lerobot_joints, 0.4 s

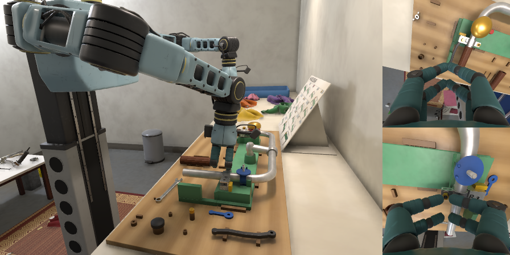R joints 80 23 -106 87 -94 73 -31, 448 -83 74, -9 -2 -100, 10 -100 1, 7, tips 19 -11 109, 19 12 110, -19 11 109, -19 -11 109. L joints 78 84 -84 114 -93 85 -45, 404 367 205, 0 0 -100, 25 -97 0, 0, tips 19 7 128, 19 -3 126, -19 -4 127, -19 6 127. Torso joints 749. Base. Camera 564 -675 364, -30 92 -26, 95 30 -6
{"right_j1.pos": 79.8, "right_j2.pos": 23.2, "right_j3.pos": -105.9, "right_j4.pos": 86.7, "right_j5.pos": -94.4, "right_j6.pos": 73.5, "right_j7.pos": -30.6, "right_grip.pos": 6, "right_thumb_x.pos": 18.6, "right_thumb_y.pos": -11.2, "right_thumb_z.pos": 109.0, "right_index_x.pos": 18.6, "right_index_y.pos": 11.8, "right_index_z.pos": 109.5, "right_middle_x.pos": -18.6, "right_middle_y.pos": 10.9, "right_middle_z.pos": 108.7, "right_ring_x.pos": -18.6, "right_ring_y.pos": -11.0, "right_ring_z.pos": 108.8, "left_j1.pos": 78.0, "left_j2.pos": 83.8, "left_j3.pos": -83.6, "left_j4.pos": 114.5, "left_j5.pos": -93.3, "left_j6.pos": 85.4, "left_j7.pos": -44.7, "left_grip.pos": 0, "left_thumb_x.pos": 18.6, "left_thumb_y.pos": 7.0, "left_thumb_z.pos": 127.9, "left_index_x.pos": 18.6, "left_index_y.pos": -2.7, "left_index_z.pos": 126.1, "left_middle_x.pos": -18.6, "left_middle_y.pos": -4.3, "left_middle_z.pos": 126.7, "left_ring_x.pos": -18.6, "left_ring_y.pos": 5.6, "left_ring_z.pos": 126.8, "t1.pos": 749.0, "forward.pos": 0.0, "left.pos": 0.0, "turn_left.pos": 0.0}

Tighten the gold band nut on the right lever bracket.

{"right_j1.pos": 80.4, "right_j2.pos": 22.1, "right_j3.pos": -106.5, "right_j4.pos": 84.8, "right_j5.pos": -93.6, "right_j6.pos": 75.6, "right_j7.pos": -57.1, "right_grip.pos": 6, "right_thumb_x.pos": 18.6, "right_thumb_y.pos": -11.3, "right_thumb_z.pos": 109.0, "right_index_x.pos": 18.6, "right_index_y.pos": 11.7, "right_index_z.pos": 109.5, "right_middle_x.pos": -18.6, "right_middle_y.pos": 10.7, "right_middle_z.pos": 108.4, "right_ring_x.pos": -18.6, "right_ring_y.pos": -10.8, "right_ring_z.pos": 108.5, "left_j1.pos": 78.0, "left_j2.pos": 83.8, "left_j3.pos": -83.6, "left_j4.pos": 114.5, "left_j5.pos": -93.3, "left_j6.pos": 85.4, "left_j7.pos": -44.7, "left_grip.pos": 3, "left_thumb_x.pos": 18.6, "left_thumb_y.pos": 11.0, "left_thumb_z.pos": 130.2, "left_index_x.pos": 18.6, "left_index_y.pos": -7.9, "left_index_z.pos": 128.2, "left_middle_x.pos": -18.6, "left_middle_y.pos": -9.0, "left_middle_z.pos": 128.9, "left_ring_x.pos": -18.6, "left_ring_y.pos": 10.6, "left_ring_z.pos": 129.0, "t1.pos": 749.0, "forward.pos": 0.0, "left.pos": 0.2, "turn_left.pos": 0.0}
